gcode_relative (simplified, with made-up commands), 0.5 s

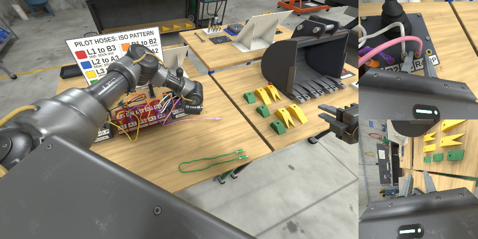R 635 -302 305, 83 35 -44, -20 -56 -81, 27. L 677 214 81, 70 27 -66, 35 -94 -1, 26. Base. Head 25 53. Camera 118 31 692, 54 26 -80, 42 -91 0

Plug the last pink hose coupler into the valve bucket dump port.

T2 G91 G1 X-27.4 Y-20.7 Z77.2 A-6.8 B1.7 C3.3 S26.5
